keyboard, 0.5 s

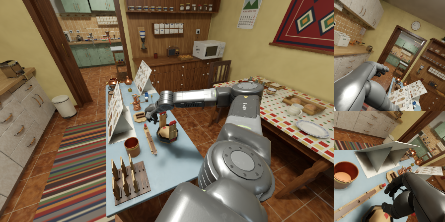R -84 485 542, 3 99 11, -77 -5 64, 20, tips 15 29 125, 23 64 126, 7 65 126, -10 41 66, -22 39 60. L -420 161 195, 37 28 89, 86 26 -44, 96, tips 15 12 123, 21 -106 124, 4 -106 125, -13 -107 122, -28 -104 102. Base. Head -55 37. Camera 688, 0 60 80, 100 0 0

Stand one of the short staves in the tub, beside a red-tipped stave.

R> a45 f9 s96 k2 q20 j1 x1
